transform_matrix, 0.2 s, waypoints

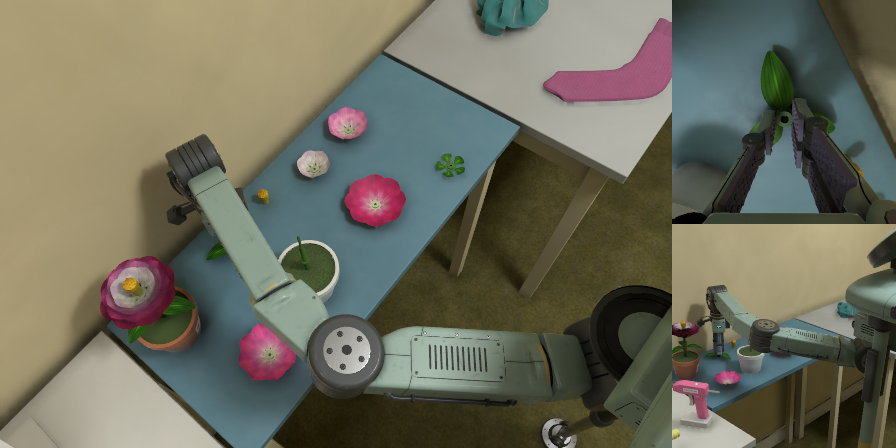R 843 181 38, 0 0 -100, 85 -53 0, 16. Base. Camera 330 353 942, 37 -31 -87, -73 -68 -8
matrix: 0.531 0.848 0.000 0.843 0.848 -0.531 -0.001 0.181 -0.001 0.001 -1.000 0.038; gripper: 0.016
base: 0.000 0.000 0.000

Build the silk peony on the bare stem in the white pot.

matrix: 0.539 0.843 0.000 0.843 0.843 -0.539 -0.002 0.180 -0.002 0.001 -1.000 0.046
